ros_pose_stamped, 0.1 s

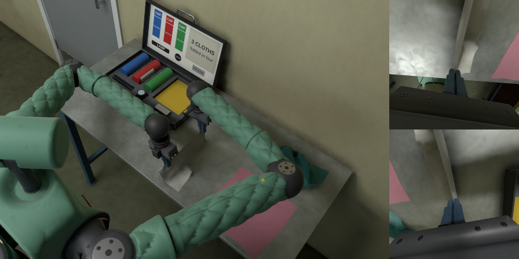R 745 -19 84, -1 -19 -98, 0 98 -19, 2. L 521 -19 85, 0 -20 -98, 0 -98 20, 2. Base. Camera -34 -569 1317, 49 37 -79, 64 -77 3
right_pose: {position: {x: 0.7450, y: -0.0185, z: 0.0837}, orientation: {x: -0.001, y: -0.995, z: 0.097, w: 0.003}}
right_gripper: {position: 0.0023}
left_pose: {position: {x: 0.5210, y: -0.0191, z: 0.0849}, orientation: {x: 0.995, y: -0.002, z: 0.001, w: 0.098}}
left_gripper: {position: 0.0020}
base: {forward: 0.0000, left: 0.0000, turn_left: 0.000}

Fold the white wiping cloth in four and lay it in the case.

right_pose: {position: {x: 0.7463, y: 0.0017, z: 0.0683}, orientation: {x: -0.002, y: -0.993, z: 0.117, w: -0.004}}
right_gripper: {position: 0.0051}
left_pose: {position: {x: 0.5184, y: 0.0008, z: 0.0692}, orientation: {x: 0.993, y: -0.001, z: -0.001, w: 0.120}}
left_gripper: {position: 0.0049}
